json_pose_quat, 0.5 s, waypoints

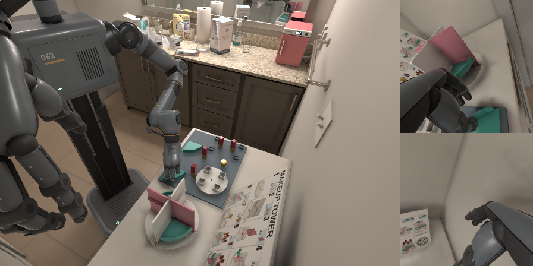R 702 -170 578, -3 23 -97, 86 -49 -14, 96, tips 17 -13 122, 29 106 123, 6 107 125, -18 107 121. L 461 115 68, 0 -2 -100, -81 58 -1, 31, tips 16 -23 123, 26 -70 124, 6 -70 124, -13 -41 67. Camera 910 -172 769, -52 52 -68, 69 72 3
{"right": {"position": [0.702, -0.170, 0.578], "rotation": [0.109, -0.862, -0.493, -0.047], "gripper": 0.096, "thumb": [0.017, -0.013, 0.122], "index": [0.029, 0.106, 0.123], "middle": [0.006, 0.107, 0.125], "ring": [-0.018, 0.107, 0.121]}, "left": {"position": [0.461, 0.115, 0.068], "rotation": [0.003, 0.456, -0.890, 0.009], "gripper": 0.031, "thumb": [0.016, -0.023, 0.123], "index": [0.026, -0.070, 0.124], "middle": [0.006, -0.070, 0.124], "ring": [-0.013, -0.041, 0.067]}}

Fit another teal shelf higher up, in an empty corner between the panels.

{"right": {"position": [0.702, -0.169, 0.578]}, "left": {"position": [0.463, 0.115, 0.048], "rotation": [0.003, 0.457, -0.890, 0.009], "gripper": 0.021, "thumb": [0.017, -0.027, 0.123], "index": [0.025, -0.065, 0.124], "middle": [0.006, -0.065, 0.124]}}
